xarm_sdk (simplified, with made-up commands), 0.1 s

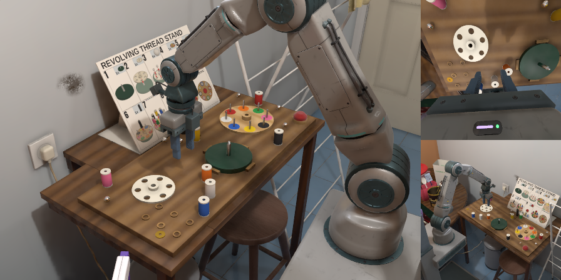R 536 -30 920, -1 -1 -100, -10 -99 1, 44. Camera -14 781 1580, 42 -73 -54, -86 -50 0
arm.set_servo_cartesian([535.5, -29.5, 920.4, 179.4, 0.4, -6.0])
arm.set_gripper_position(339)

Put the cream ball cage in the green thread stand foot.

arm.set_servo_cartesian([571.6, -3.9, 891.3, 179.4, 0.4, -6.5])
